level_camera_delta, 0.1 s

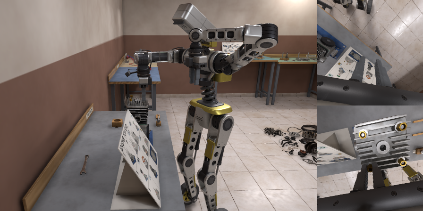R -81 380 1275, 0 100 0, -8 0 100, 12. L 167 250 1107, 0 100 0, 50 0 -87, 24. Base. Camera 1431, 0 32 95, 100 0 0

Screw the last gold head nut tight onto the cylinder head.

R501500500500559500488 L500500500 B500500500
